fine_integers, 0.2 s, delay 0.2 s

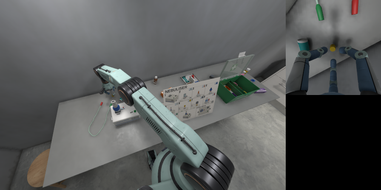R 582 368 49, 0 -1 -100, 87 50 0, 36, tips 0 -26 147, 22 13 146, -23 13 147. Base. Camera 42 196 730, 56 -11 -82, -20 -98 0
58178,36836,4934,15707,27121,-101,3646,0,-2630,14661,2236,1318,14638,-2289,1324,14670,0,0,0

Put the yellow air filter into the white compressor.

57784,36875,2339,15705,27120,-100,3254,0,-2501,14746,2129,1241,14713,-2220,1223,14646,-5,-16,1
